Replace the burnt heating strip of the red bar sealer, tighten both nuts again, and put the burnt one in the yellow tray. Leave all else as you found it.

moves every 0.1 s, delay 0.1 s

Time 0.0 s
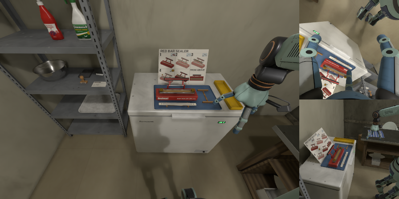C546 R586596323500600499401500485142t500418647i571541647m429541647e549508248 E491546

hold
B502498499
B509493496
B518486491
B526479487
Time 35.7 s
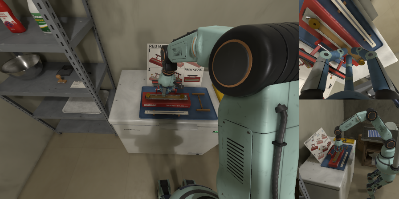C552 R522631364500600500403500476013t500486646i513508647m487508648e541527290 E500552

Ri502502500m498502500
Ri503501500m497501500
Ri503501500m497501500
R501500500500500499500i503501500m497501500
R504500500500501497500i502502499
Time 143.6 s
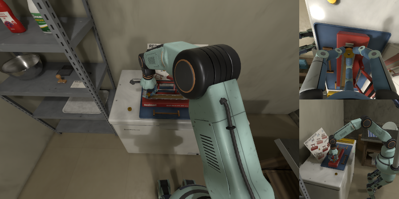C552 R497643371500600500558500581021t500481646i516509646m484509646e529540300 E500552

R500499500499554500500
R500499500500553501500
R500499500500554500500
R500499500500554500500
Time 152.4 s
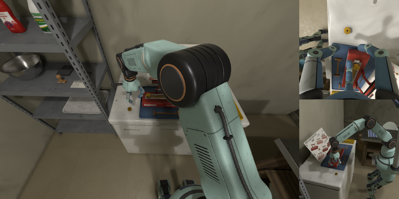C552 R473638358500600500517500599052t500466647i529517647m471517646e518538293 E500552

R482530494500462500500
R489531497500472500500
R494524499500482501500
R497516500500490501500
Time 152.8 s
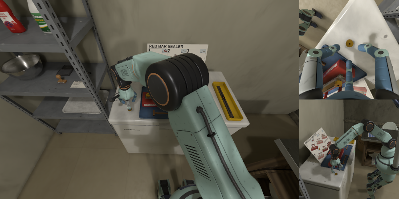C552 R467650356500600500471500596052t500466647i529517647m471517646e513544296 E500552

R499508500500496500500
R500503500
hold
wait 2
R500506500t500505500i496497500m504497500
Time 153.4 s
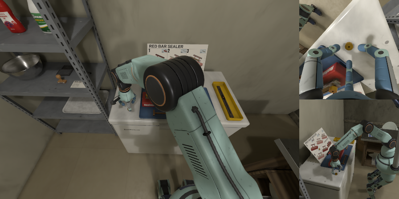C552 R467652356500600500468500595052t500466647i529517647m471517646e512546297 E500552

R500512500
R500517500t500505500i496498500
R500519500t500505500i495498500m504498500
R500516500t500505500i495498500m504498500
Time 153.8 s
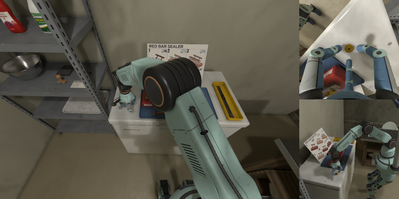C552 R467658356500600500468500595042t500471647i526515647m475514646e511549298 E500552

R500511500t500505500i496497500m504498500
R500506500t500505500i496497500m504498500
Rt500505500i496497500m504498500
Rt500505500i495498500m504498500
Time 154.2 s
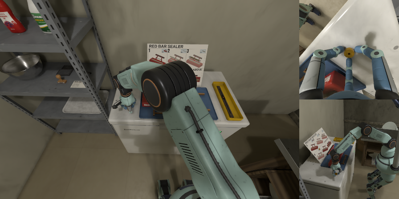C552 R467662356500600500468500595030t500477647i520511647m479512646e511550299 E500552

Rt500505500i495498500m504498500
Rt500505500i495497500m504498500
Rt500501499i498499499m501499499
Rt500504498i494496497m506497497
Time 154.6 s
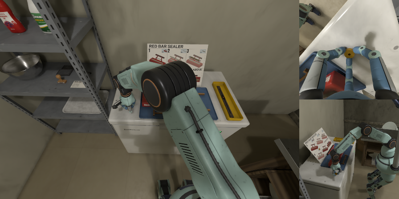C552 R466662356500600500468500595023t500482647i517510648m482511647e511550299 E500552

Rt500507496i490494494m510494495
Rt500509496i489493494m511494495
hold
R500498500
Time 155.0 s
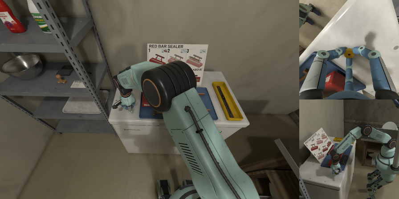C552 R467662356500600500468500595021t500482646i516509646m483510646e511550299 E500552

R500492500500498500500i490495495
R500483500500494500500
R500472500500484500500
R501463500500473500500
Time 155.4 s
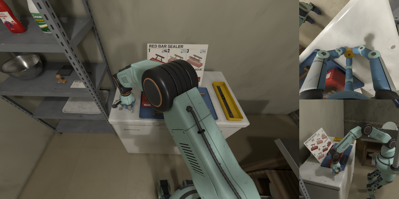C552 R467657356500600500461500592021t500482646i516509646m483510646e512547297 E500552

R505456500500463500500
R511453501500456500500
R524459503500453499500
R536469505500454499500
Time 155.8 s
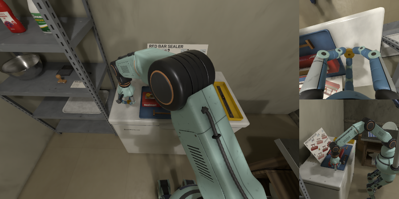C552 R470638356499600500417500556021t500482646i516509646m483510646e518537292 E500552

R545483506500459500500
R550493507500464500500
R551499507500467499500
R551501507501469499500
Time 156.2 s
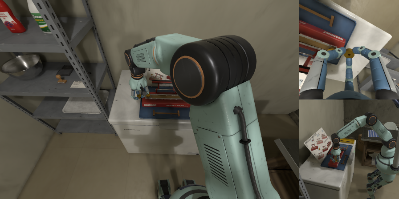C552 R490632359499600500400499499021t500482646i516509646m483510646e529530290 E500552

R551501507501470499500
R551500507500470499500
R551501507500470499500
R551501508500470499500
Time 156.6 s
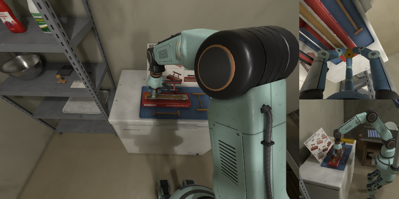C552 R513632363499600500411499455021t500482646i516509646m483510646e539528290 E500552

R551500507500470499500
R551501507500470499500
R551501507501470499500m511493494
R549501507501471499500
